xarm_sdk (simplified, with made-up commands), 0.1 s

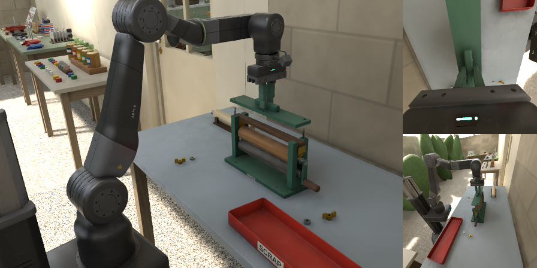R 591 -91 238, 0 0 -100, -99 16 0, 16. Base. Camera -256 -797 619, 59 71 -40, 75 -66 -6
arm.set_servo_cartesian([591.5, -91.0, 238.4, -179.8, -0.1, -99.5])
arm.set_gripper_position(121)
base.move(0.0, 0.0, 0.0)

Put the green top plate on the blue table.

arm.set_servo_cartesian([570.5, -84.1, 241.2, -179.8, -0.1, -99.5])
arm.set_gripper_position(0)
